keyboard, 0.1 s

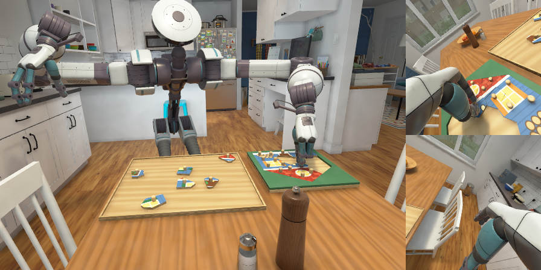R -530 95 781, 0 100 0, -29 0 -96, 119, tips 21 -14 152, 30 130 154, 6 130 155. L 343 363 779, 0 100 1, 10 -1 100, 2, tips 21 -42 153, 24 -73 155, 9 -56 78. Base. Camera 407, -1 31 95, 100 4 0

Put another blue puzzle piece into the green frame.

L> r2 z5 thumb -1 5 0 index -1 -5 0 middle 0 0 1
